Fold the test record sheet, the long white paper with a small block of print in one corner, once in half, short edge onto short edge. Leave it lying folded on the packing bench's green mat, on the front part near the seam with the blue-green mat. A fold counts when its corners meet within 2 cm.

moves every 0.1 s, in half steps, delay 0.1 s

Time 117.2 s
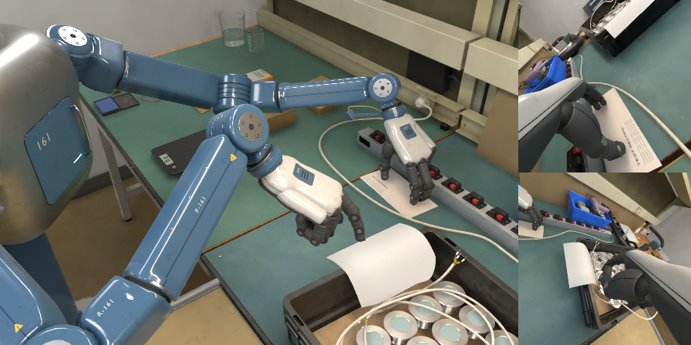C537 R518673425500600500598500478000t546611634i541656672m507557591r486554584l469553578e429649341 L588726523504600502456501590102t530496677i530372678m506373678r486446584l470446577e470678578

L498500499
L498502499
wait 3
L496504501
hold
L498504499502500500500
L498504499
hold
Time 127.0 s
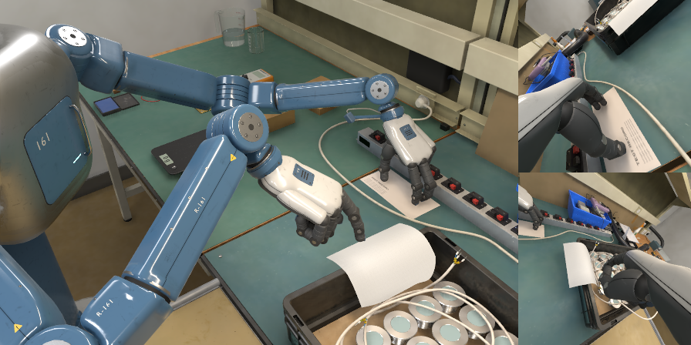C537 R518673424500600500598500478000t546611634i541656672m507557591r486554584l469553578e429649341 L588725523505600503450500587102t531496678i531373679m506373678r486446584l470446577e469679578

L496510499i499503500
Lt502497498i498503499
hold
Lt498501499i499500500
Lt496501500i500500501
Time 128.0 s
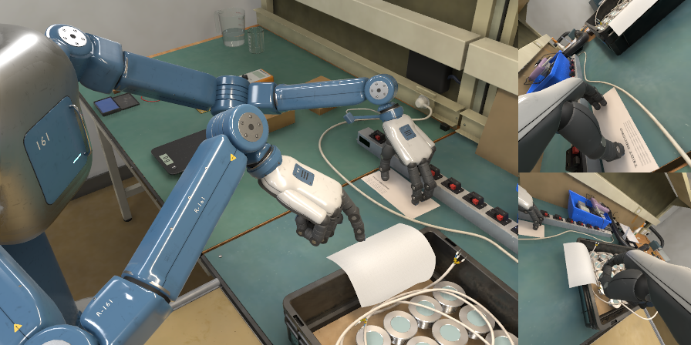C537 R518673424500600500598500478000t546611634i541656672m507557591r486554584l469553578e429649341 L588726523506600502450501587102t527496677i530373679m506373678r486446584l470446577e469680578

Lt503497500i500512500
Lt503496500
Lt503495499
Lt503495499
Lt503496499
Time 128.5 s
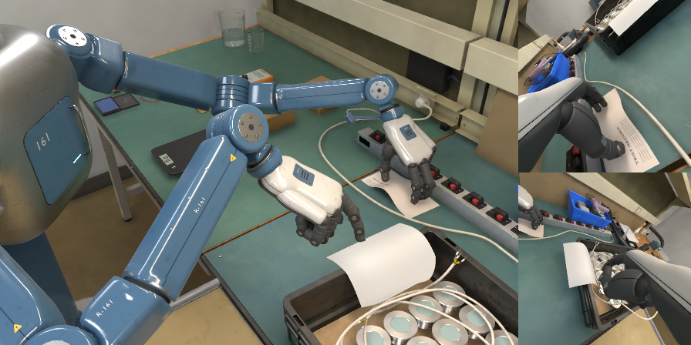C537 R518673424500600500598500478000t546611634i541656672m507557591r486554584l469553578e429649341 L589725523506600502450501587092t530493676i530378679m506381678r486446584l470446577e469680578

Lt503500500
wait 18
Lt498482500
Lt497477500
Lt496479500
Lt498493500i500504500
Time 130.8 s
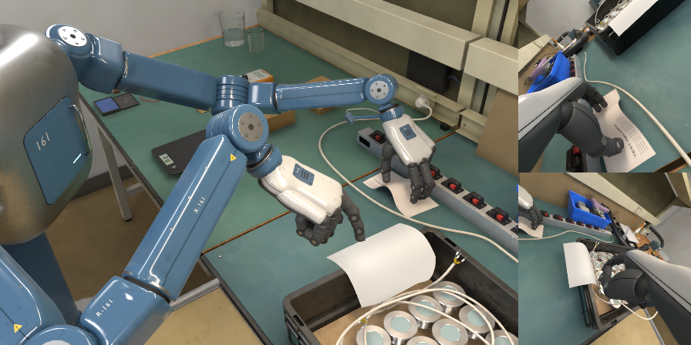C537 R518673425500600500598500478000t546611634i541656672m507557591r486554584l469553578e429649341 L588725523506600503450501587077t529479677i530380679m506381678r486446584l470446577e469680578

Lt501504501i500502500
Lt504508501i501500500
hold
hold
hold
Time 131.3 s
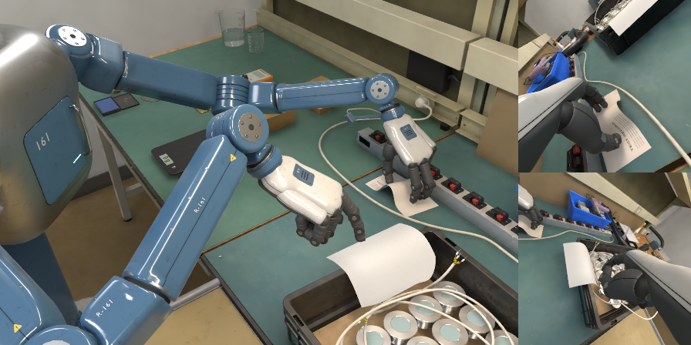C537 R518673424500600500598500478000t546611634i541656672m507557591r486554584l469553578e429649341 L589725523505600503450500587076t530479677i531381679m506381678r486446584l470446577e469679578

Lt501505500i499509499
Lt502505500i499511499
hold
Lt504504500i500503500
Lt504505500
Lt505505500
Lt503505500
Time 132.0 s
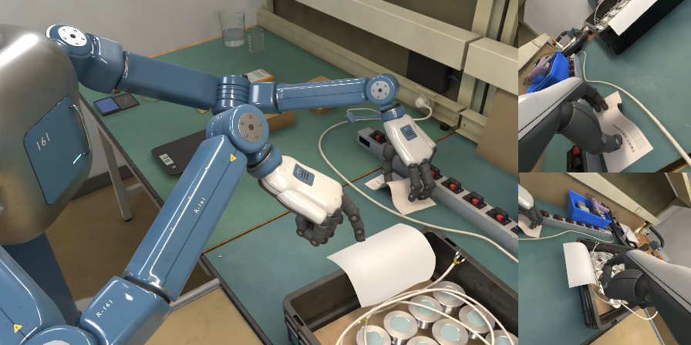C537 R518673424500600500598500478000t546611634i541656672m507557591r486554584l469553578e429649341 L589725523505600503450500587074t531481677i530389678m506381678r486446584l470446577e469679578

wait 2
Lt495493499i500506500
Lt493489499i500507500
Lt492486499i500506501
Lt495489499i500507500
Lt500495500i500508500
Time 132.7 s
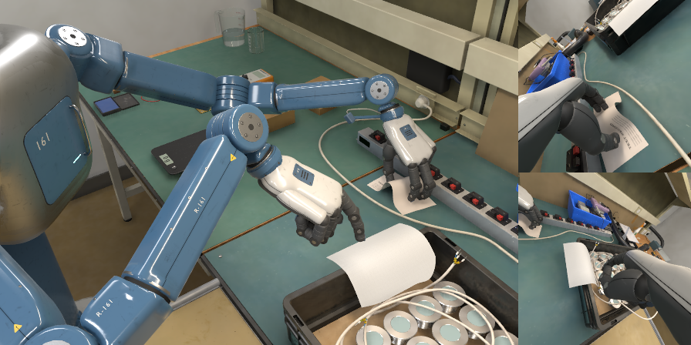C537 R518673424500600500598500478000t546611634i541656672m507557591r486554584l469553578e429649341 L589725523506600502450501587064t524471676i530390679m506381678r486446584l470446577e469680578

Lt504505501i500509499
Lt506511501i500510498
Lt507519501
Lt506526501i501501499
Lt505527500i500495501
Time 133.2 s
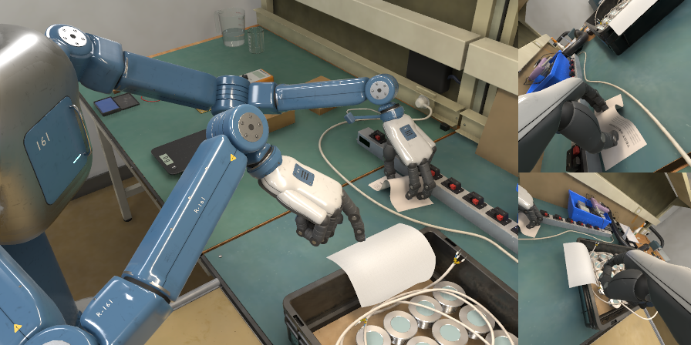C537 R518673424500600500598500478000t546611634i541656672m507557591r486554584l469553578e429649341 L589725523506600503450500587060t527472676i530400677m506381678r486446584l470446577e469679578

Lt504522499i500493501
Lt501509500i499492501
Lt498488501i499489501
Lt497481501i499489501
Lt498481500i500489501
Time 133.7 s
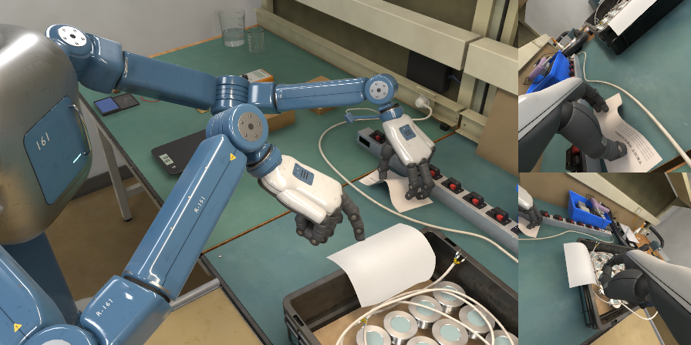C537 R518673425500600500598500478000t546611634i541656672m507557591r486554584l469553578e429649341 L588726524505600503450500587086t531495677i529394677m506381678r486446584l470446577e469680579

L499510496t497478499
Lt497475498i501497501
R498498500 Lt497475497i502501501
R498498500 Lt499481497i502504501
Lt501502500i502505501
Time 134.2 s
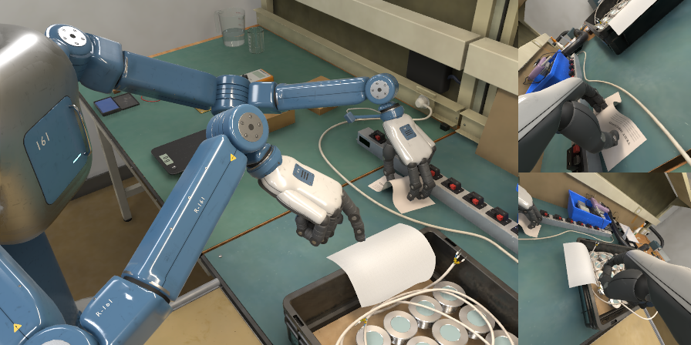C537 R518673425500600500598500478000t546611634i541656672m507557591r486554584l469553578e429649341 L589725523506600503450501587054t527462675i530392678m506381678r486446584l470446577e469680578

L493510498t502514502
Lt502517503i501503501
R498498499 Lt501512501i501500500
Lt501512501i500497500
Lt502516501i499495499
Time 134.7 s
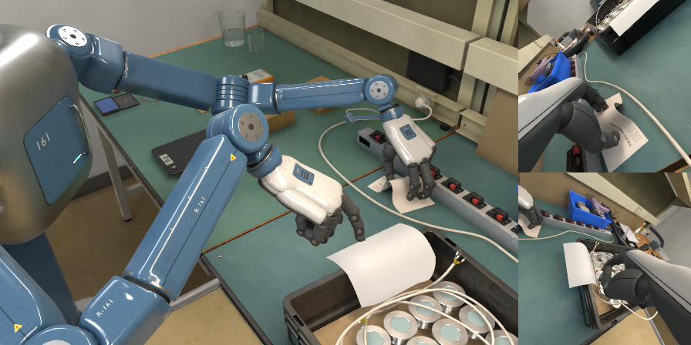C537 R518673424500600500598500478000t546611634i541656672m507557591r486554584l469553578e429649341 L589725523506600502450501586064t529474676i530395678m506381678r486446584l470446577e469680578

Lt502517501i499494499
Lt502516500i499493499
R498498500 Lt501512500i499496500
Lt502503500i500500501
Lt502492500i500505501
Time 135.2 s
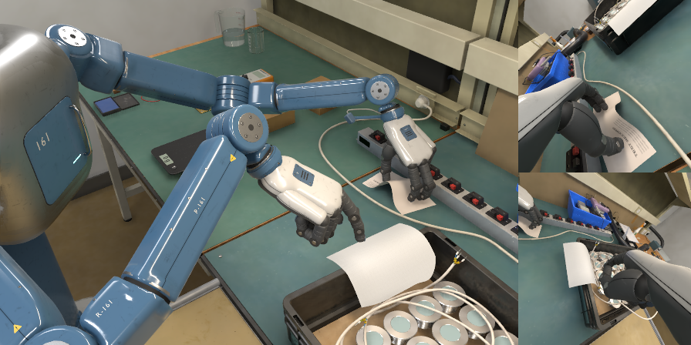C537 R518673424500600500598500478000t546611634i541656672m507557591r486554584l469553578e429649341 L588726523505600503450500587083t530489677i529389677m506381678r486446584l470446577e469680578

Li501505501
Lt501493500i501505501
Li502506501
L496512501
Lt499497500i500503499
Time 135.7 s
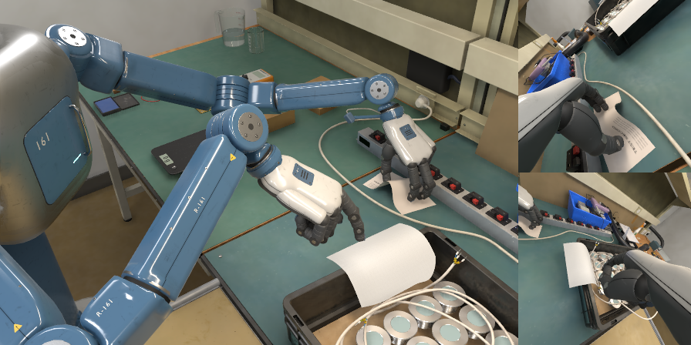C537 R518673424500600500598500478000t546611634i541656672m507557591r486554584l469553578e429649341 L589725523506600502450501587076t532483677i530391679m506381678r486446584l470446577e469680578

Lt496496500i499500499
Lt495496500i498499499
L496510501i498501499
L497508503i499503499
L499506502t498497500i500505499
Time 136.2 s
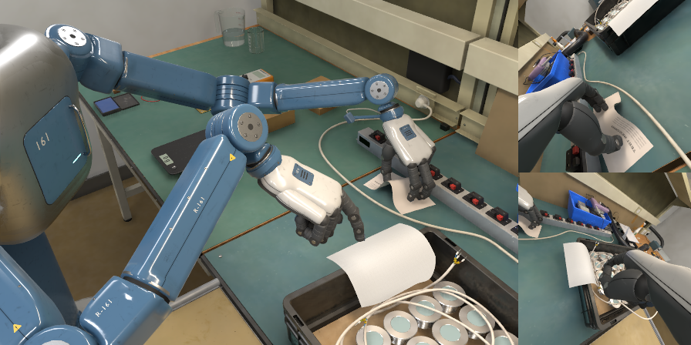C537 R517673424500600500598500478000t546611634i541656672m507557591r486554584l469553578e429649341 L588725523505600503450500587075t529482677i529390678m506381678r486446584l470446577e469680578

L499504502500500498500t499498500i501506500
L498502500
L498500500t502499500i501498501
L498498500i501495501
L496496501t503499500i501493501
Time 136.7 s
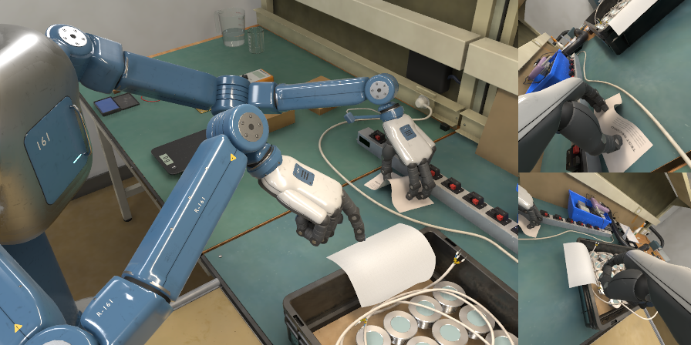C537 R518673425500600500598500478000t546611634i541656672m507557591r486554584l469553578e429649341 L588725523505600503450500586072t531481677i530395678m506381678r486446584l470446577e469680579

L496494499t501499500i501492501
Lt499499500
L498492499t498499500i500501500
L498490499i499505499
L498490499t499499500
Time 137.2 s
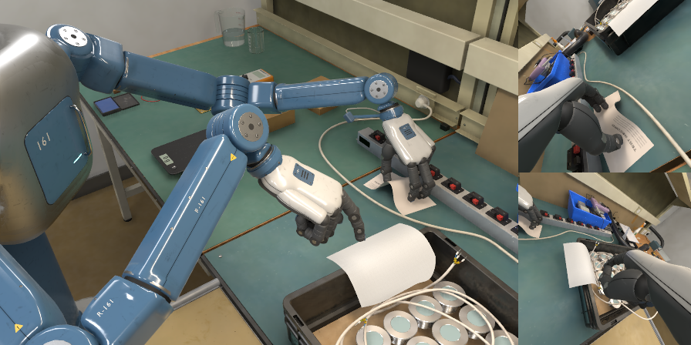C537 R518673424500600500598500478000t546611634i541656672m507557591r486554584l469553578e429649341 L588725523506600503450500587074t531480677i531388679m506381678r486446584l470446577e469680579

L498490500
L498492500i500501500
L498492499
Li500501500
hold
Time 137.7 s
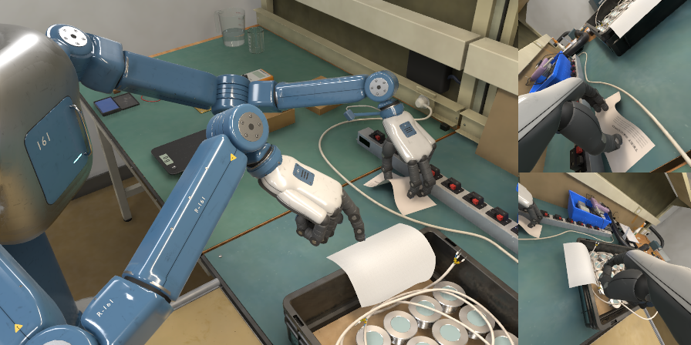C537 R518673425500600500598500478000t546611634i541656672m507557591r486554584l469553578e429649341 L588723523506600503450500587072t530480677i530392678m506381678r486446584l470446577e469679579

hold
hold
hold
Lt500518499i500489500m500490500
hold
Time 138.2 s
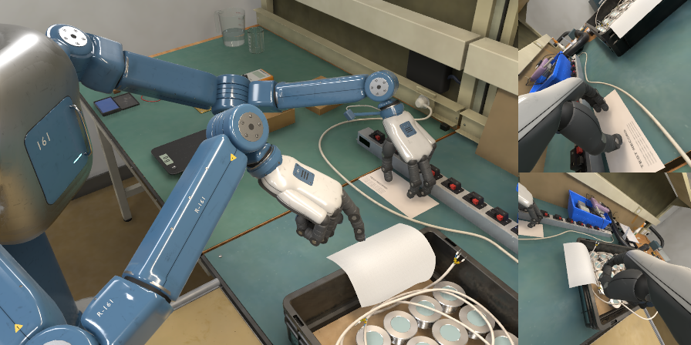C537 R518673425500600500598500478000t546611634i541656672m507557591r486554584l469553578e429649341 L588723523506600503450500587077t530483677i530390678m506379678r486446584l470446577e469679579

Lt500515500i500489500m500491500
Li500489500
hold
Li500493500
hold
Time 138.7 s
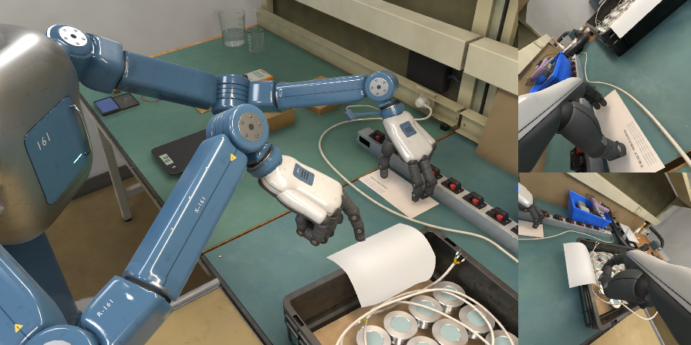C537 R518673425500600500598500478000t546611634i541656672m507557591r486554584l469553578e429649341 L588723523506600503450500587105t530498677i530372678m506371678r486446584l470446577e469679579

Li500498500
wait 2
L497498503500498500500
L498498507500498502500
L498500507500498502500
L499502504500496502500
L499506502
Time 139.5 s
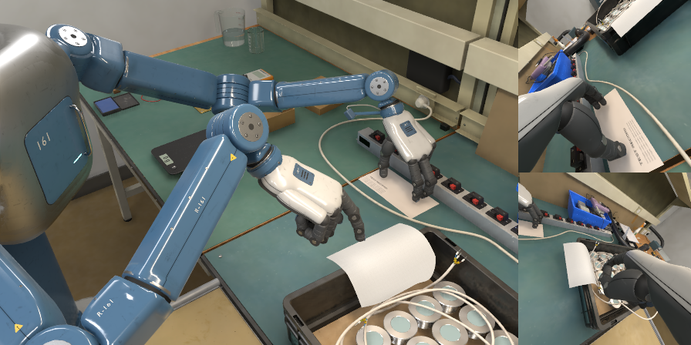C537 R518673425500600500598500478000t546611634i541656672m507557591r486554584l469553578e429649341 L588723524505600503449500586106t530498677i530371678m506371678r486446584l470446577e469679579

L498504499
L498504499
L498504499
L496504499
L496504499
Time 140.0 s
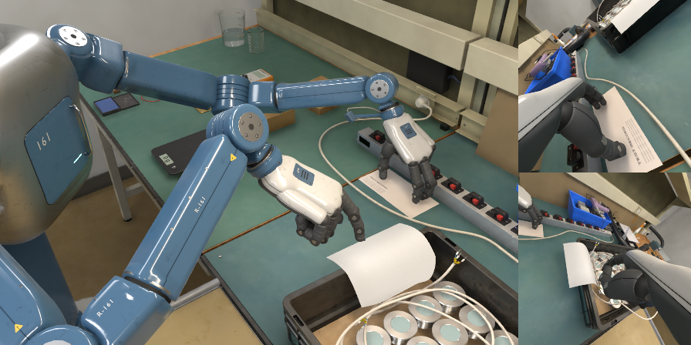C537 R518673424500600500598500478000t546611634i541656672m507557591r486554584l469553578e429649341 L588725525504600503448499585106t530498677i530371678m506371678r486446584l470446577e469679579

hold
L498506499
hold
Li501499500
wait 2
Li501512501m500510500
hold
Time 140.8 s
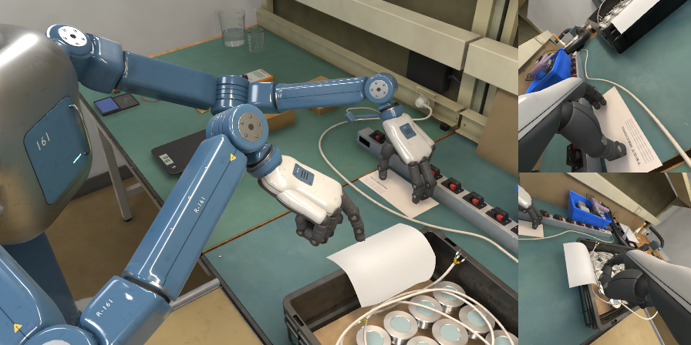C537 R518673424500600500598500478000t546611634i541656672m507557591r486554584l469553578e429649341 L588726525504600502447500585106t530498677i530371678m506371678r486446584l470446577e469680579

Lm500510500
Lm500509500
Li500507500m500508500
hold
hold
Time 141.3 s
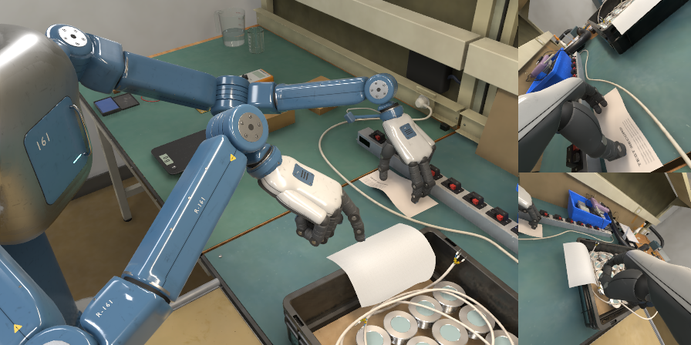C537 R518673424500600500598500478000t546611634i541656672m507557591r486554584l469553578e429649341 L589726524505600502447501585095t530498677i530377679m506387678r486446584l470446577e469680579

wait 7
Lm500490501
hold
Lm500491500
Lm500492499
Lm500492499
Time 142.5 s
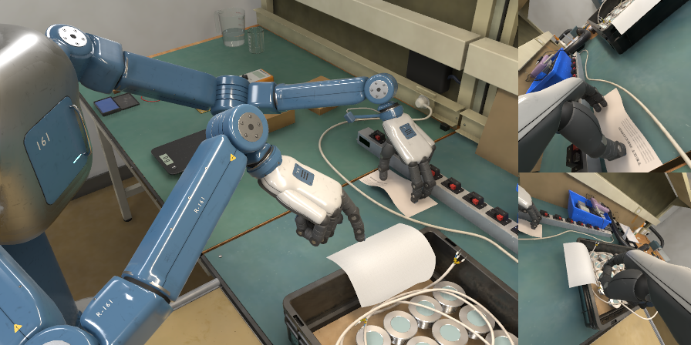C537 R518673424500600500598500478000t546611634i541656672m507557591r486554584l469553578e429649341 L589726524505600502448501585099t530498677i530377678m506378678r486446584l470446577e469680579

hold
Lm500498500
hold
Lm500501500
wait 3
L497508503
hold
hold
Lt499482500
Lt498475501
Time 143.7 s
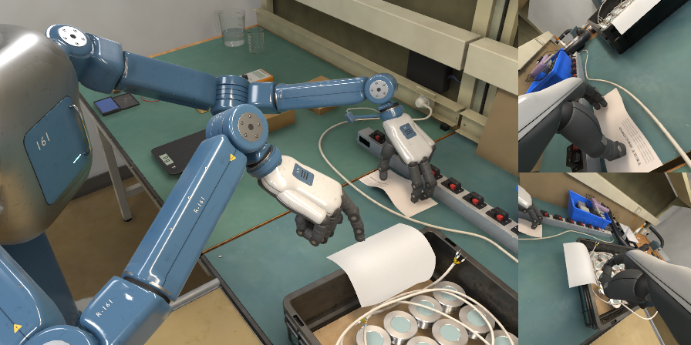C537 R518673424500600500598500478000t546611634i541656672m507557591r486554584l469553578e429649341 L589726524505600502448501585102t530498677i530377678m506372678r486446584l470446577e469680579

Lt499476501
Lt497477500i500506500
Lt497478499i500506500
Lt497478499i500507500
L496510499t499481498i500507500
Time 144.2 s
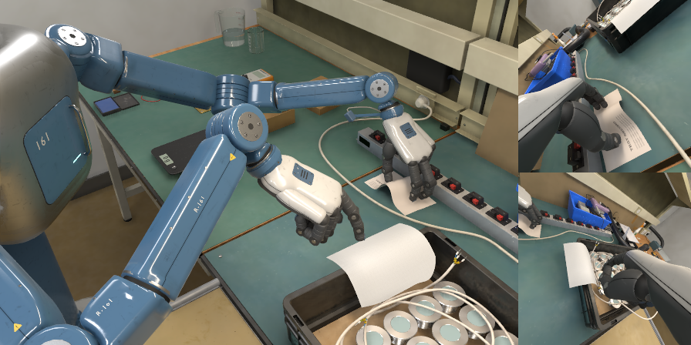C537 R518673425500600500598500478000t546611634i541656672m507557591r486554584l469553578e429649341 L588725525504600503447499585072t526470678i530381678m506372678r486446584l470446577e469679579

R498498500 Lt502489499i500507500
R498498500 L496512499t505498500i501505500
Lt507501500
L496510499t510501500i501504500
Li500505500
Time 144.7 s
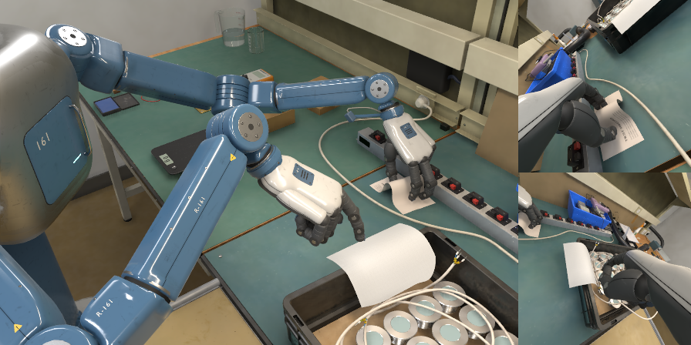C537 R518673424500600500598500478000t546611634i541656672m507557591r486554584l469553578e429649341 L589725524504600503448500585059t528459677i531386679m506372678r486446584l470446577e469679579

Lt508501501i500504500
Lt505502501i500504500
Lt503502501i500504500
hold
hold
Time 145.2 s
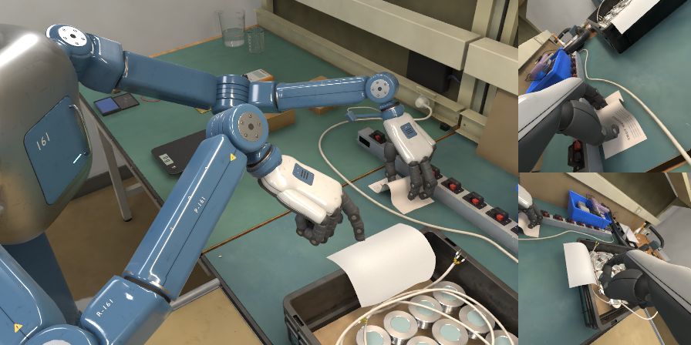C537 R518673425500600500598500478000t546611634i541656672m507557591r486554584l469553578e429649341 L589725524504600503448500585057t533459678i531389679m506372678r486446584l470446577e469679579

L494508500
hold
L494504500t500502501i500503500
L494502500t499502500i500505499
L494500501t498502500i500506499
L496498501500500498500
L496494501
L496492501t501502501
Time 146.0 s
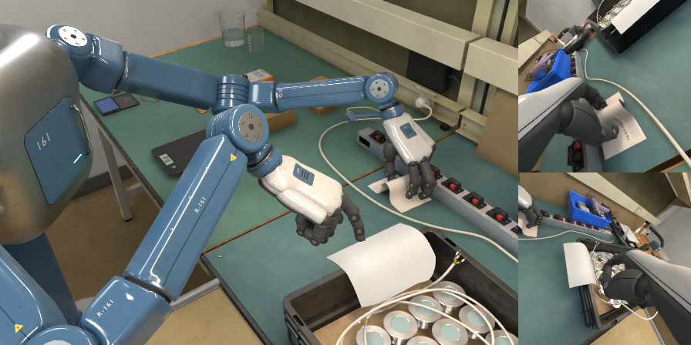C537 R518673425500600500598500478000t546611634i541656672m507557591r486554584l469553578e429649341 L588725524504600503448500585054t531459678i531395678m506372678r486446584l470446577e469680579

R498498499 L498490499i500501500
L498490499
L498490499
L498492499
L498492499
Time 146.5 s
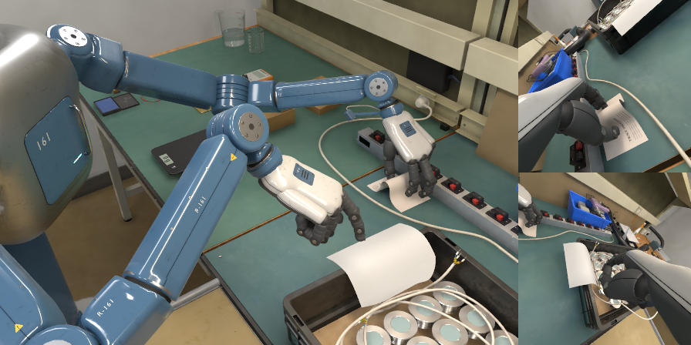C537 R518673425500600500598500478000t546611634i541656672m507557591r486554584l469553578e429649341 L588723525505600503448500585056t532461679i531397678m506372678r486446584l470446577e469679580

L498492499
hold
hold
hold
Lt497482498i499505501m500509500
Li501505501m499506502
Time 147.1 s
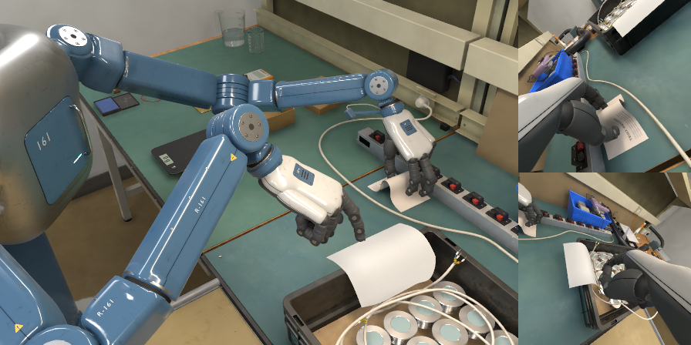C537 R518673425500600500598500478000t546611634i541656672m507557591r486554584l469553578e429649341 L588723524505600503448500585055t532461679i531397678m506372678r486446584l470446577e469679580

Lt498484498i501505501m498505503
Li501505500m498505502
Li500505500m499505502
Li500505500m500505502
Li499505500m500505502
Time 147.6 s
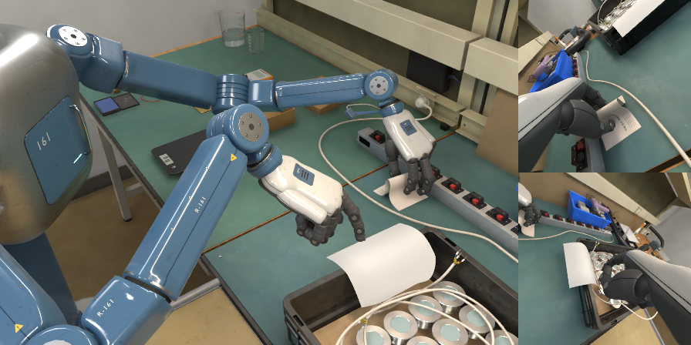C537 R518673425500600500598500478000t546611634i541656672m507557591r486554584l469553578e429649341 L588723524505600503448500585027t529442676i532405679m504383681r486446584l470446577e469679580

Li499505500m500507501
Li499505500m500508500
Lt500501500i500505500m501508500
Li500505500m501508500
Li500506500m501508500
